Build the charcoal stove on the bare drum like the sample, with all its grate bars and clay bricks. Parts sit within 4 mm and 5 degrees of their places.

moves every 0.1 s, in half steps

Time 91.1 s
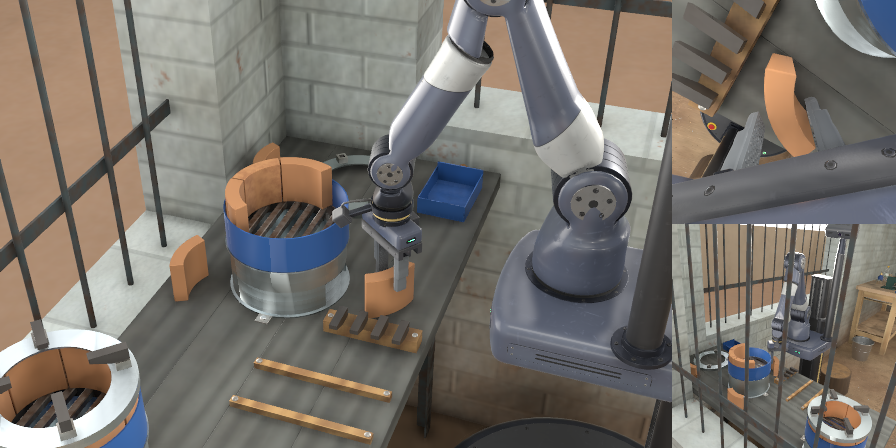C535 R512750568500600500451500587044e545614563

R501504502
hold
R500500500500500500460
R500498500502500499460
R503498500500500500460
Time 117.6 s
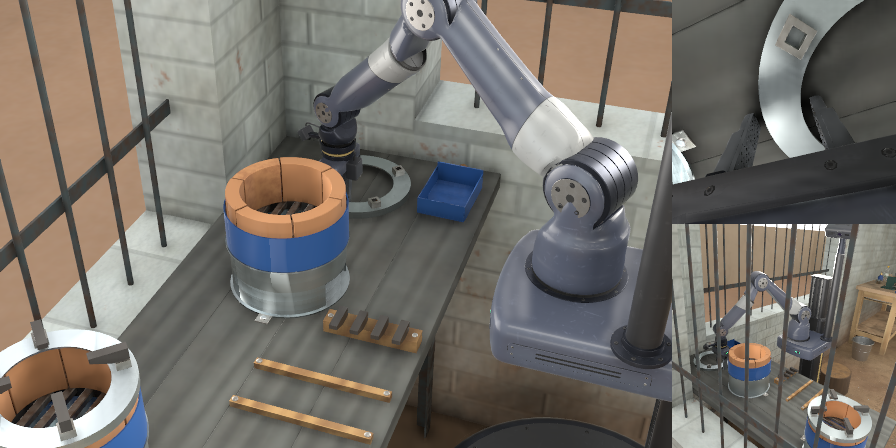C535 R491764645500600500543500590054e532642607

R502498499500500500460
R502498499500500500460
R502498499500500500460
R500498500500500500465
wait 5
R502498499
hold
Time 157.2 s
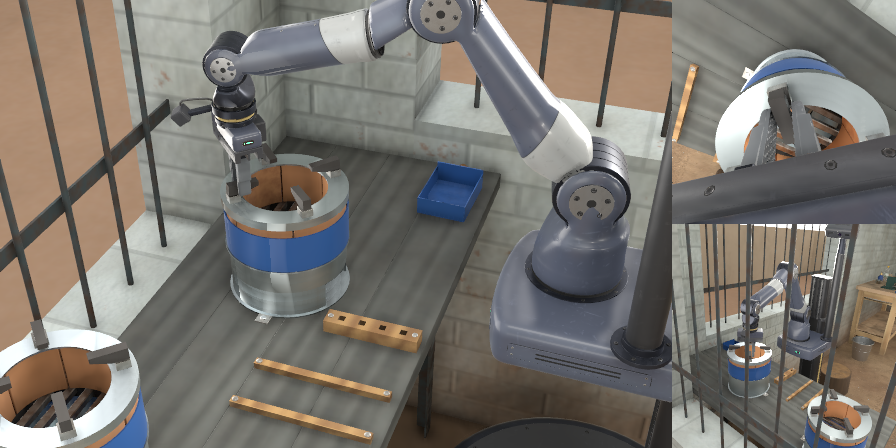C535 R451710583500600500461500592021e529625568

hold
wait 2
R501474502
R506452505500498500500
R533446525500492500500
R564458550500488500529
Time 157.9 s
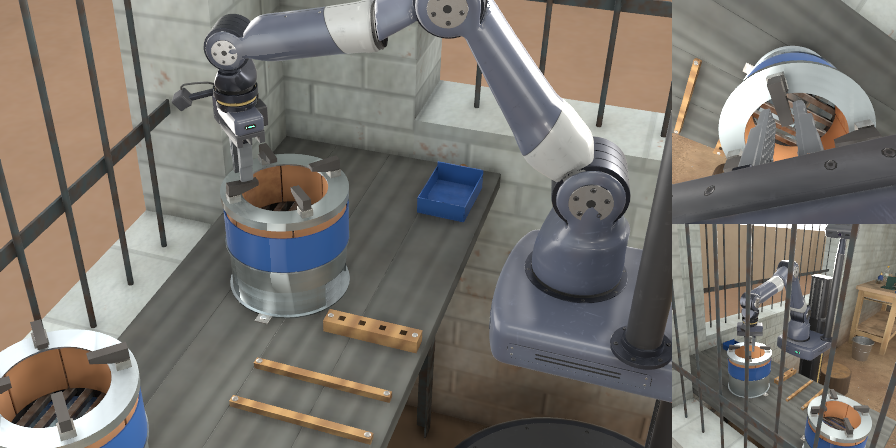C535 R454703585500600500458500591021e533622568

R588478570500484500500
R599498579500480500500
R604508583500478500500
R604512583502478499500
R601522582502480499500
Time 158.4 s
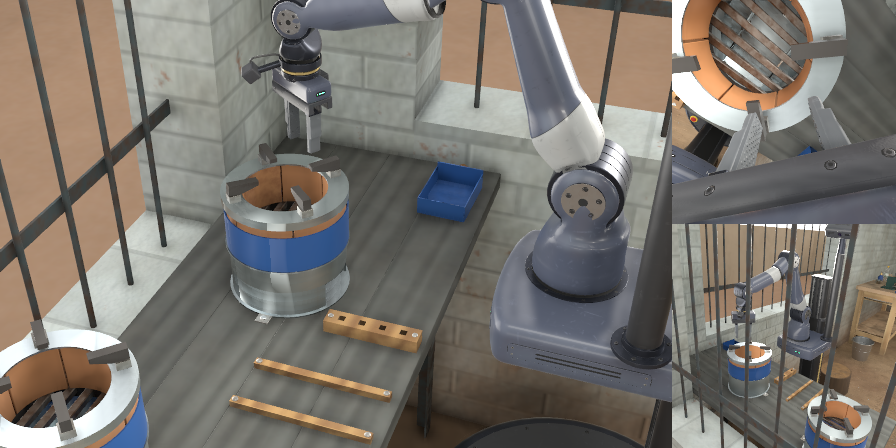C535 R479702606500600500442500581050e551613573

R600530580500480500500
R599536579500480500500
R599542579502480499500
R596548578502480499500
R594552575502480499500
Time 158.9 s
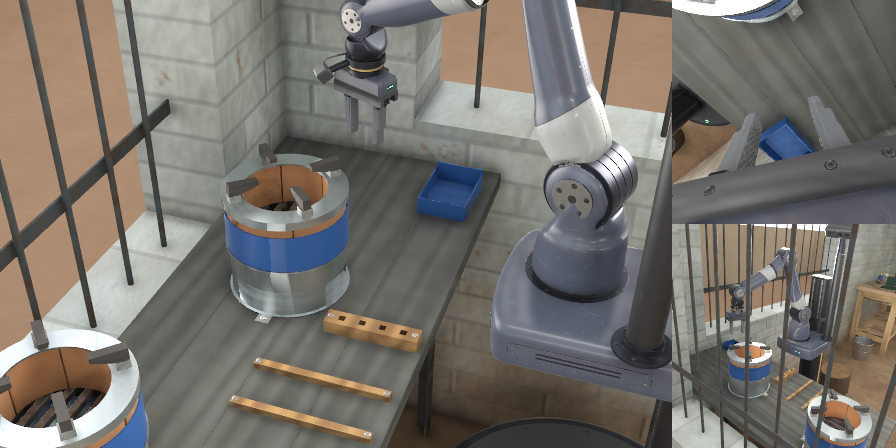C535 R506713628499600500428500569050e561611580

R594556575502480499500
R592558576500480500500
R591560575500482500500
R590564573502482499500
R587564573502482499500
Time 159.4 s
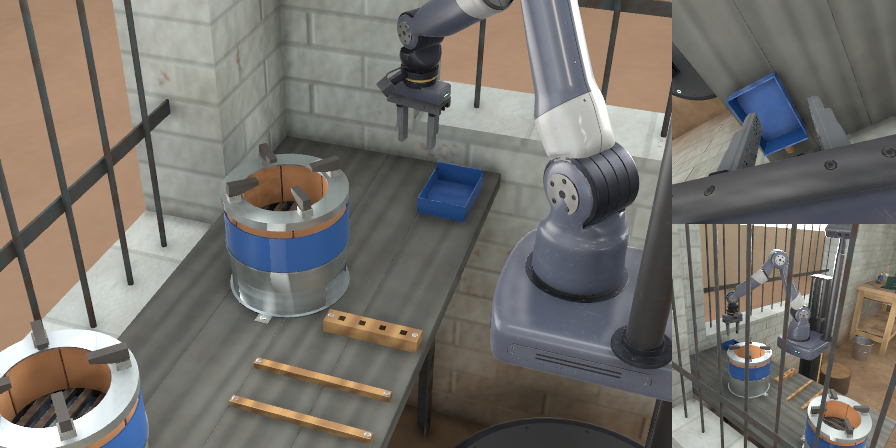C535 R531729648499600500416500555050e564615594

R586564571502482499500
R581562567502482499500
R572558559502484499500
R552542544502490499500
R533526528502494499500
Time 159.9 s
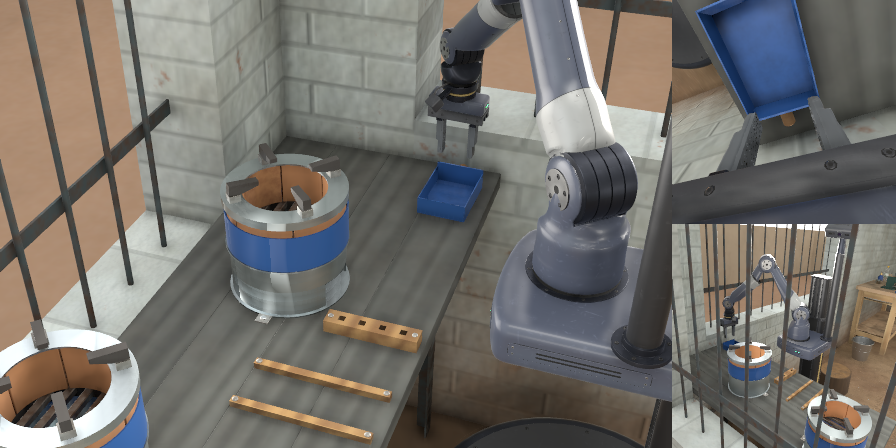C535 R552745665500600500409500542050e569624611

R517512513500496500500
hold
hold
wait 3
R499500498
R496500498
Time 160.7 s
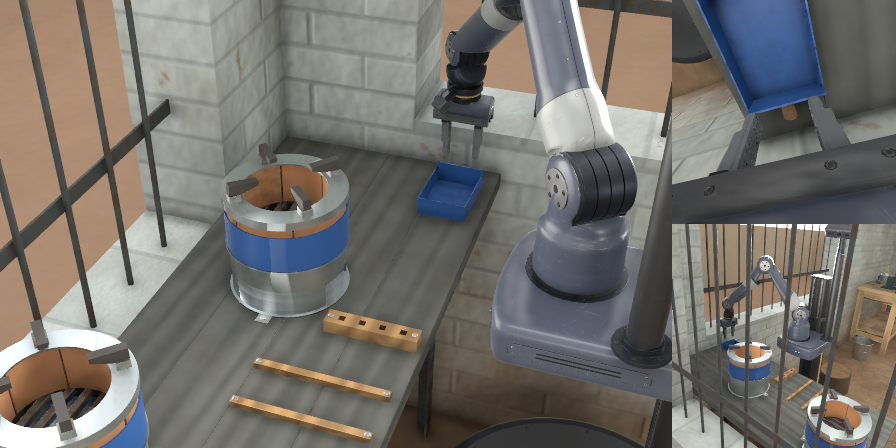C535 R554746667500600500409500541050e570625613

hold
hold
R502498499
R504500502500500500484
R509510516
R514520529
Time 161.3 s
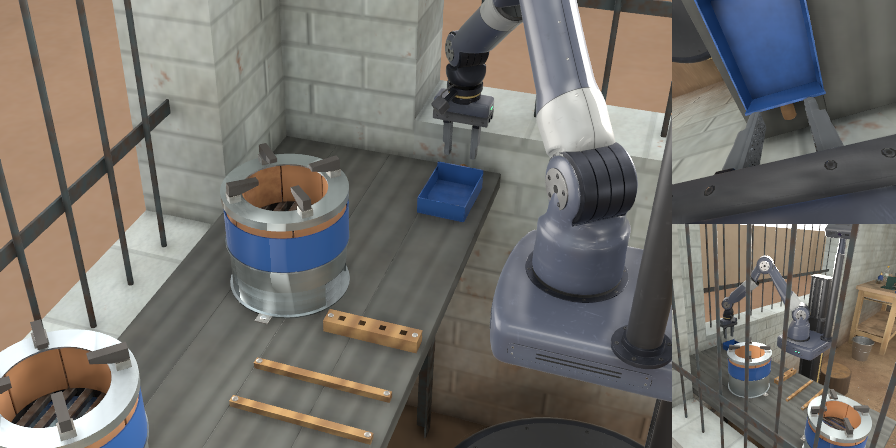C535 R554747668500600500409500541038e570626614

R514532527502498499500
R508540514
R504542505
R501538502
R500532500
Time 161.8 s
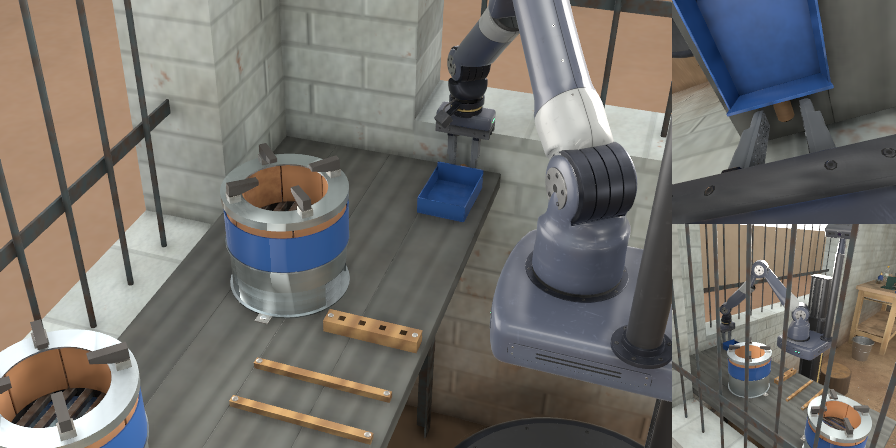C535 R556758672500600500408500540034e569633621

R500526497
R500516497
hold
hold
R500498500501500502466
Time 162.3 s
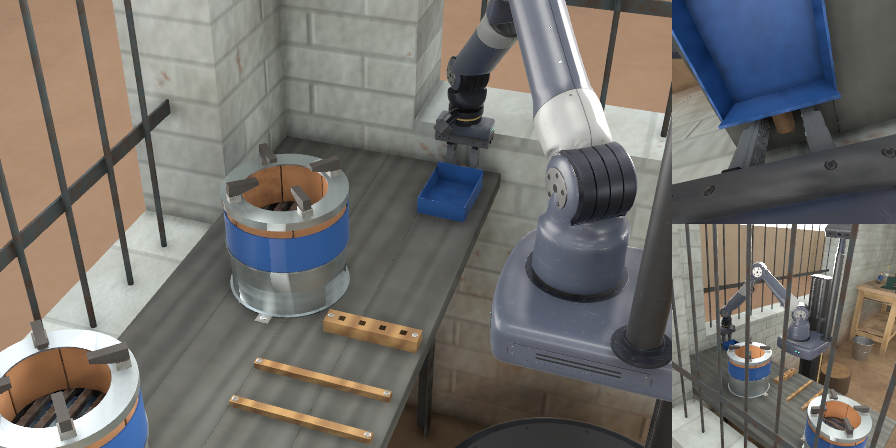C535 R556762672500600500408500540034e569635623

hold
R502498499
hold
hold
hold
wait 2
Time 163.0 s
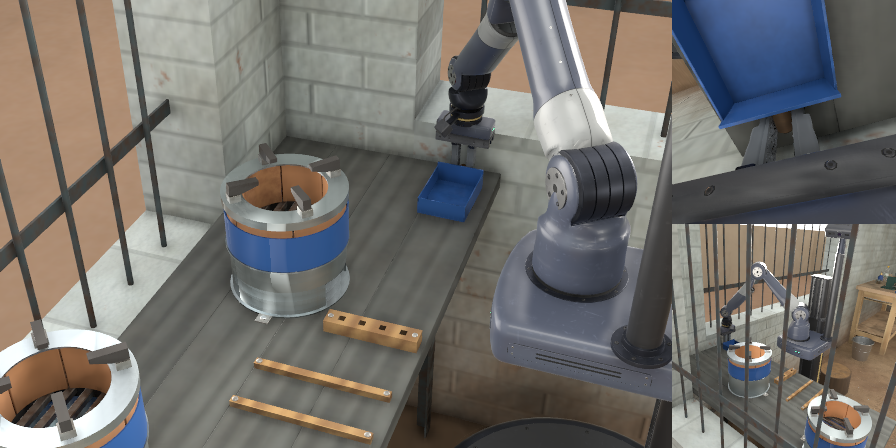C535 R556762672500600501408500540017e569635623

R503480490500516500500
R506462478500534500500
R510460463499556498500
R512466449497576500500
R515472442498584501500
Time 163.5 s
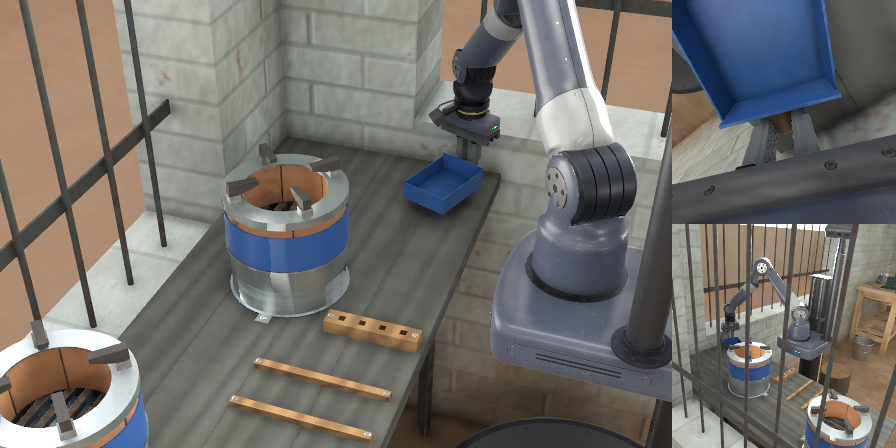C535 R558754665500600501432500573017e571628616

R517476441498588501500
R517476441498590501500
R516476444497588500500
R514478448497582500500
R512482452500574500500
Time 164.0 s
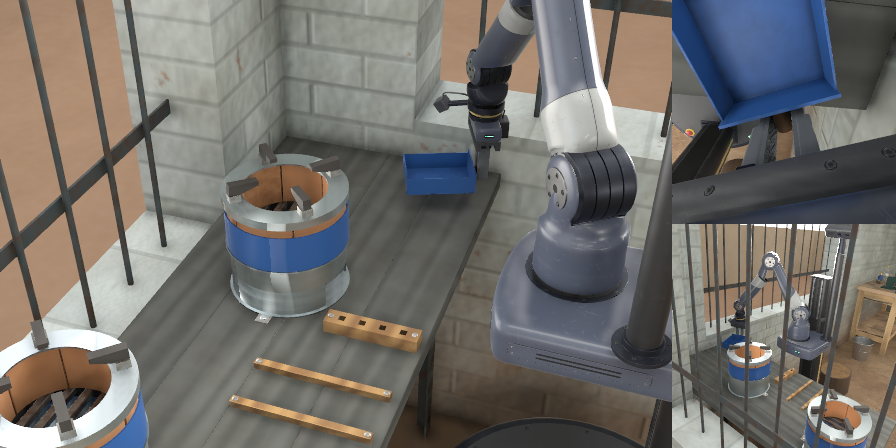C535 R562748649500600500507500600017e574619605

R509486464500556500500
R505490476498536501500
R503494490498518501500
R502498496
R502500499501500502500
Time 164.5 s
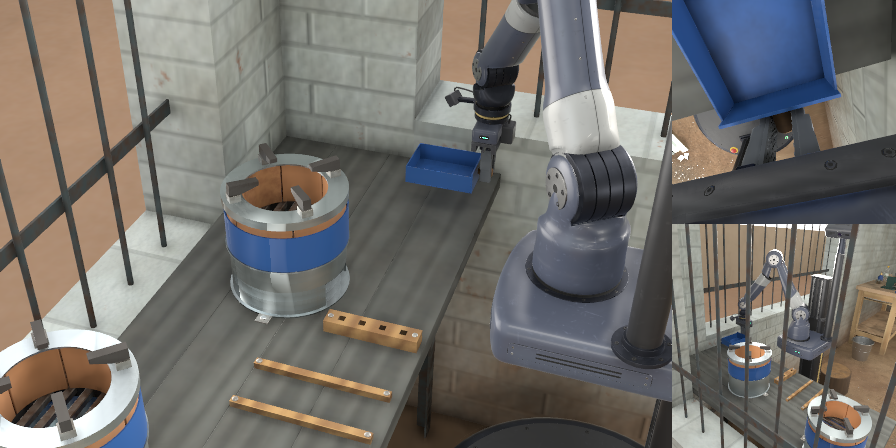C535 R564746644500600499537501593017e575616601

hold
R500498500
R498494501
R500474500
R500448500
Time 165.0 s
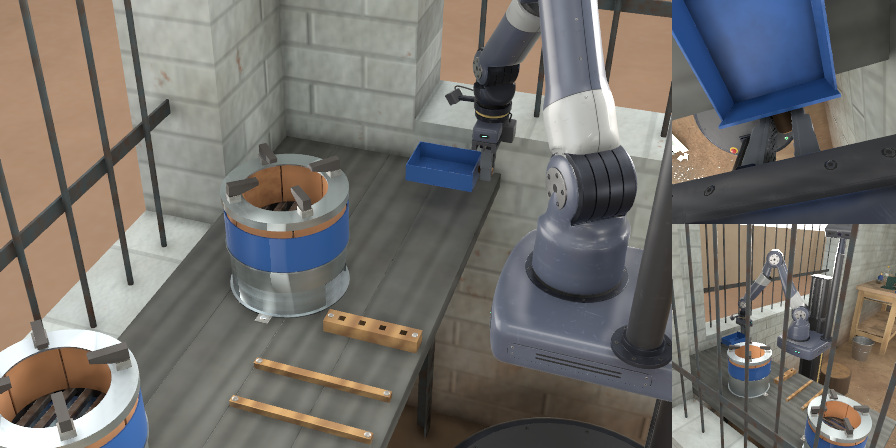C535 R564744644500600499537501593017e576615599

R500416500
R500392500
R500380500
R500380500
R498380501
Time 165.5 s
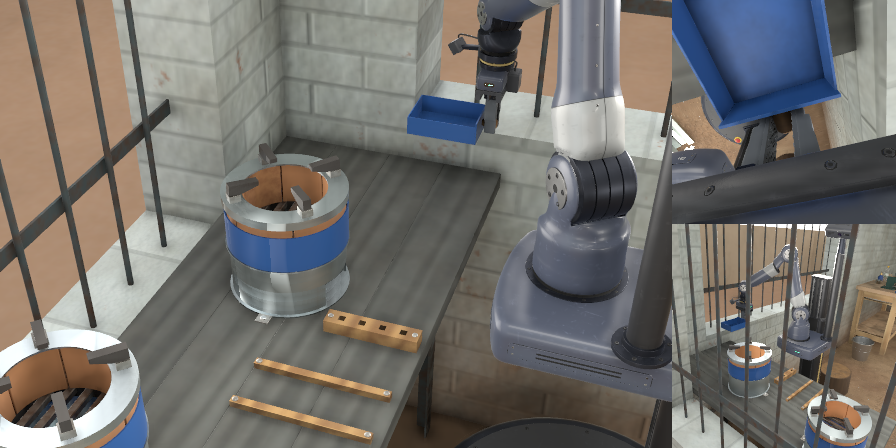C535 R564716644500600500537500593017e581607579

R498380501
R500380503
R500384503
R498392501
R500408500
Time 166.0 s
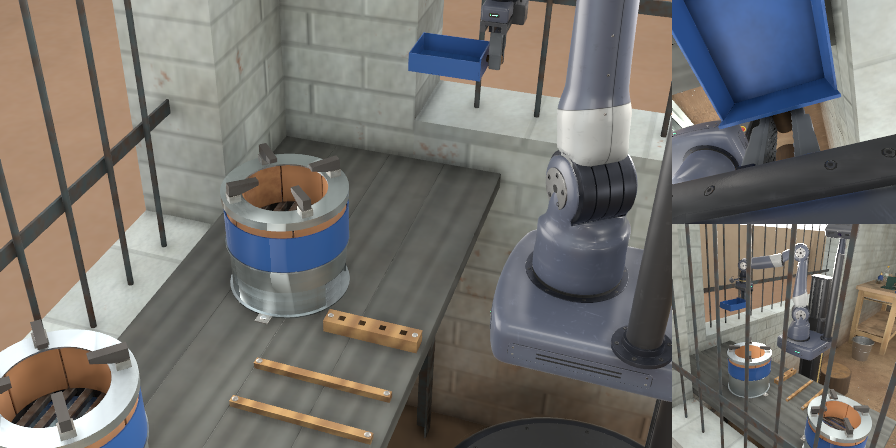C535 R564684644500600500537500593017e585604565

R500432500
R501458502
R500480503
hold
R500498500
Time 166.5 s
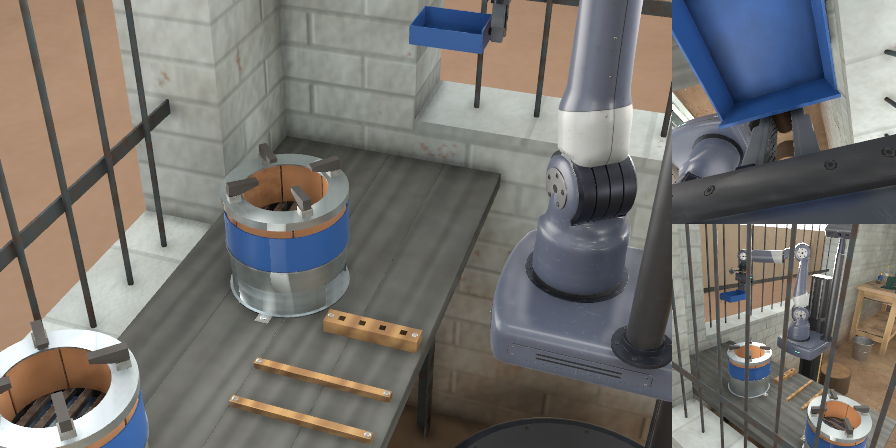C535 R564673644500600499537501593017e585604564

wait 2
B500506500
B500515500
B500526500
B500536500
B500546499
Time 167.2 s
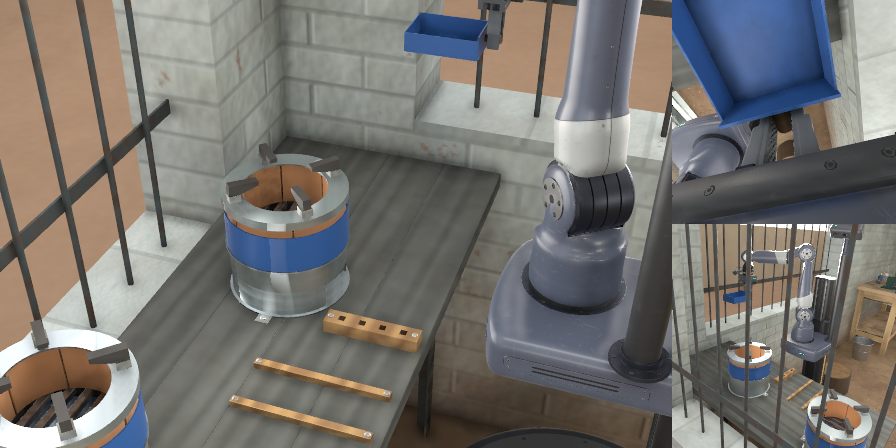C535 R560673634500600499537501593017e582604554

B500553499
B500559500
B501563500
B501566499
B500566499
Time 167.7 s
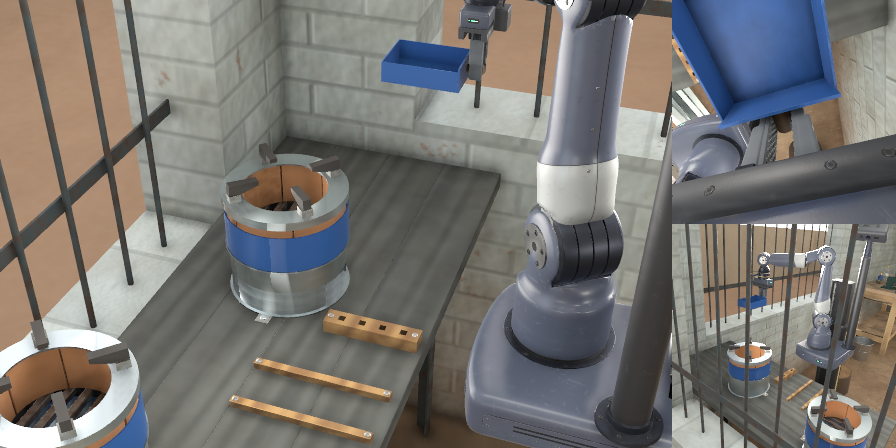C535 R548673604500600500537501593017e570604524

R500500500 B500566500
B500561500
B500556499
B500551499
B500544500
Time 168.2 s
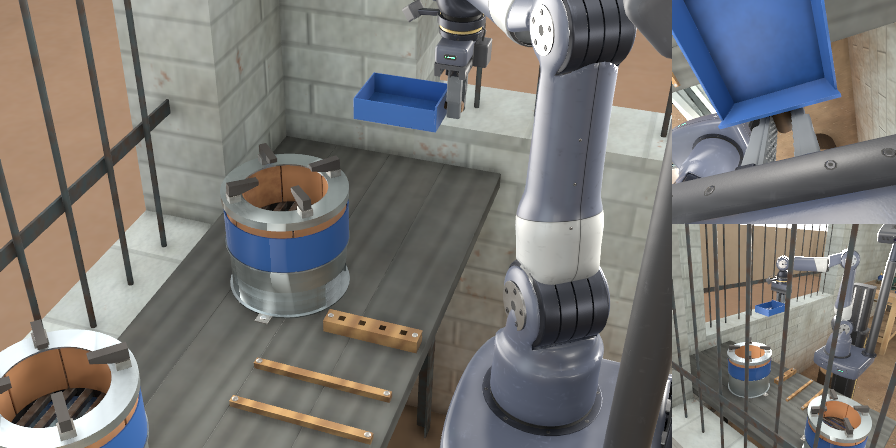C535 R536673573500600500537500593017e558604493

B500535500
B500524500
B500512500
hold
hold
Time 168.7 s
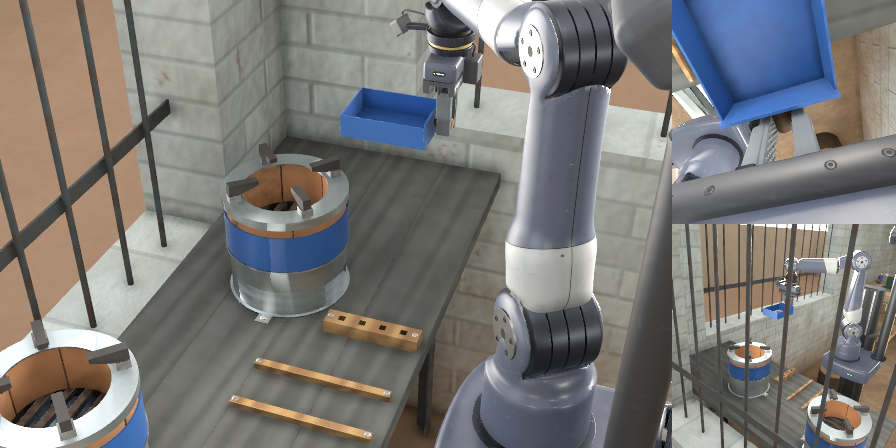C535 R532673563500600500537500593017e553604483

hold
hold
R502522499
R502546499
R501558502
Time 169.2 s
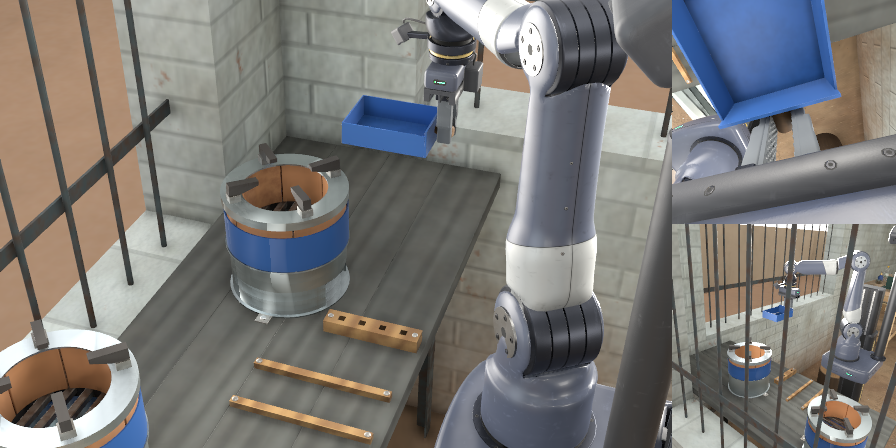C535 R532678563500600499537501593017e553604484

R501562502
R502564499
R502562499
R501562502
R501564502
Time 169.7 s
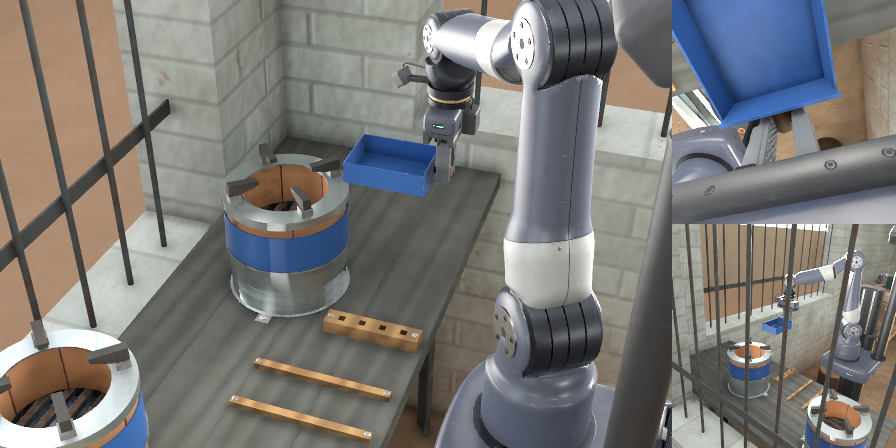C535 R533696564500600499537501593017e552605489

R502562499
R502562499
R502564499
R500564500
R501562502
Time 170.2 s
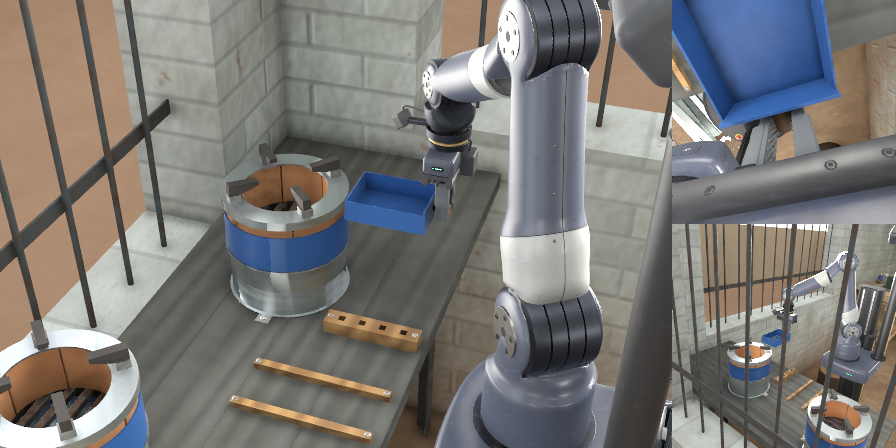C535 R533714564500600499537501593017e550607498

R503564500
R502562499
R500562500502500499500
R502562499
R502564499
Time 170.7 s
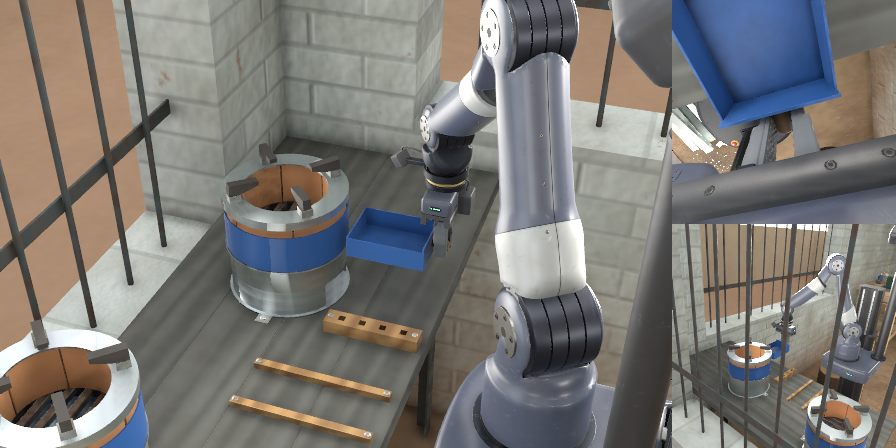C535 R533733564501600500537500593017e546611510

R503562500
R501562502
R501562502
R502562499
R502560499
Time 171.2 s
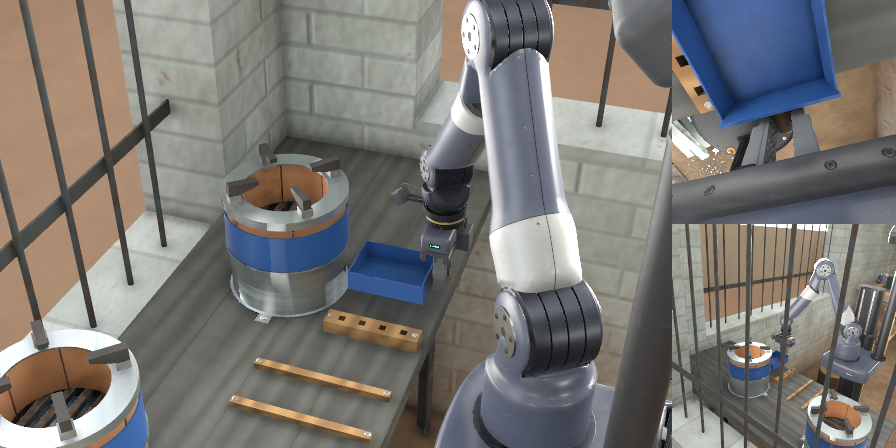C535 R534750565501600500537500593017e543619525

R502556499
R500540500
R500524500
R500514500
R500512497
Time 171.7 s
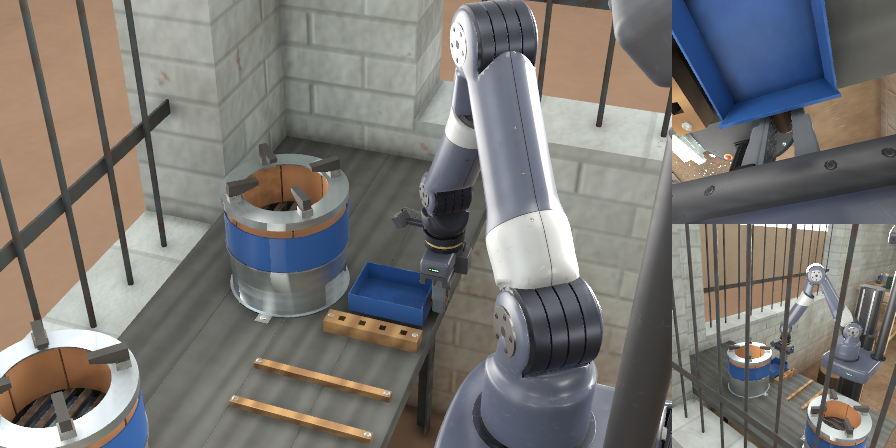C535 R534761565501600500537500593017e541625533

hold
R500500500
hold
hold
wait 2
R500500500500500500517
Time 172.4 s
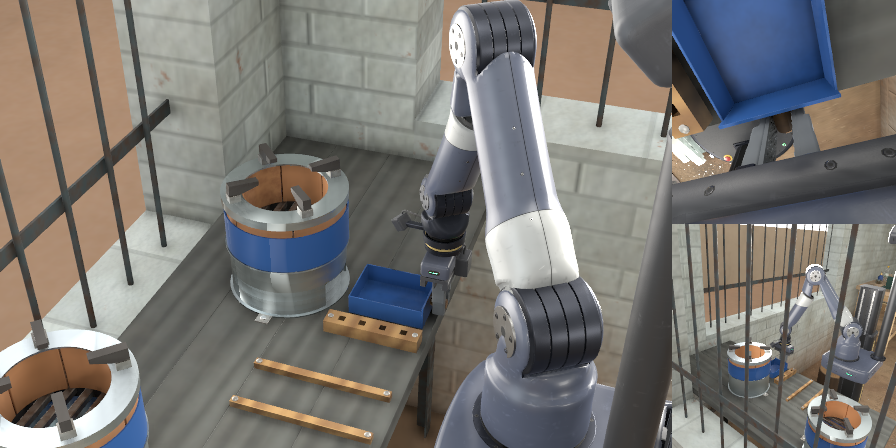C535 R534762565501600500537500593017e541625533

hold
hold
R500498497
hold
hold
R500500500
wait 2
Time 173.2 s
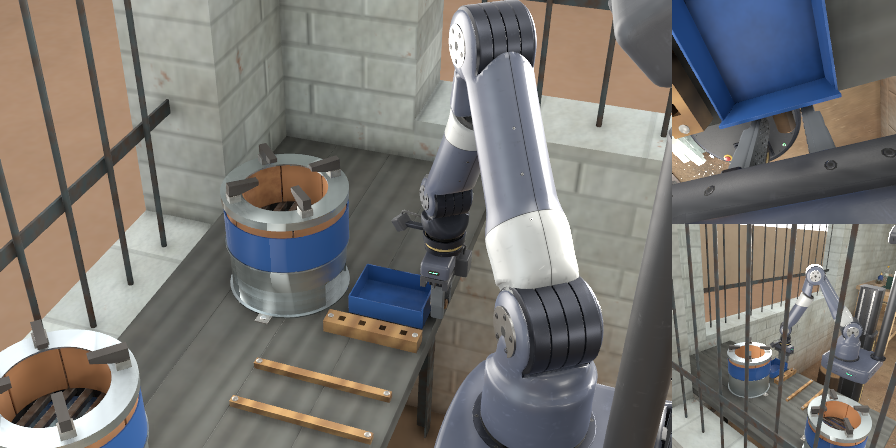C535 R534762565501600500537500593034e541625533

hold
hold
R500478500
R500456500501500502500
R493448500505500514500
R485450503510500527500
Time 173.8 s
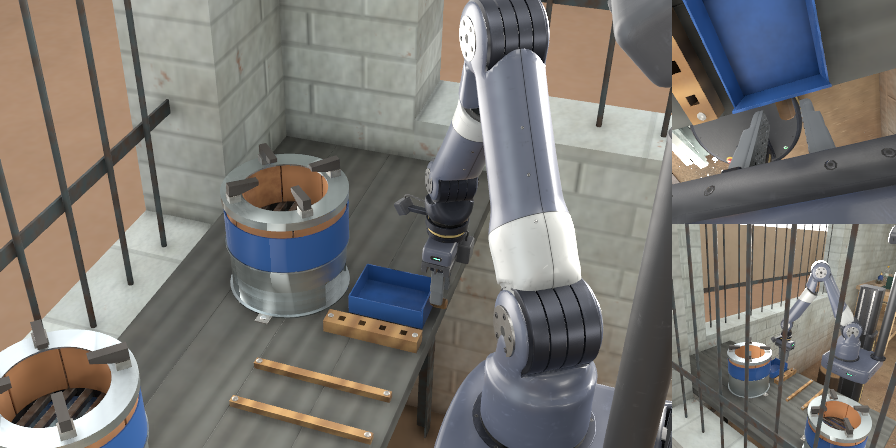C535 R533753565493600502537500593034e543620527

R481460508514500537500
R479472508517500544516
R481480508515500541500
R486484508512500531500
R489490505508500519500
